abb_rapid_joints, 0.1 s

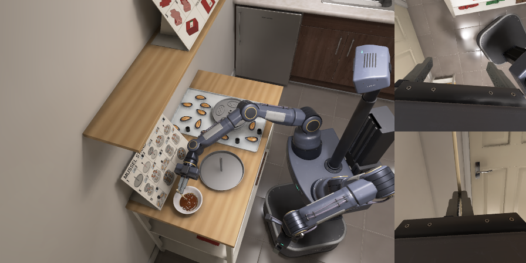R joints -1 68 16 45 54 40 80, 767 48 192, 48 85 -21, -87 50 0, 5. L joints -6 2 -21 106 -16 65 -54, 377 344 181, 6 -6 -100, -70 -71 0, 110. Torso joints 513. Base. Camera 664 682 1503, -2 -59 -81, -98 16 -10
T_ROB_R: MoveAbsJ [-1.0,67.8,15.6,44.9,53.8,40.0,80.2], vmax, fine, tool0;
T_ROB_R: g_MoveTo 5.3;
T_ROB_L: MoveAbsJ [-6.2,2.3,-21.3,105.8,-15.6,64.7,-54.4], vmax, fine, tool0;
T_ROB_L: g_MoveTo 110.0;
Set_torso [512.6];
Set_base [0.0,0.0,0.0];

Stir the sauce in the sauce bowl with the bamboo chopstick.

T_ROB_R: MoveAbsJ [-3.4,70.8,14.3,39.5,52.9,40.3,83.1], vmax, fine, tool0;
T_ROB_R: g_MoveTo 0.0;
T_ROB_L: MoveAbsJ [-6.2,2.3,-21.3,105.9,-15.6,64.7,-54.4], vmax, fine, tool0;
Set_base [-0.1,0.1,0.0];
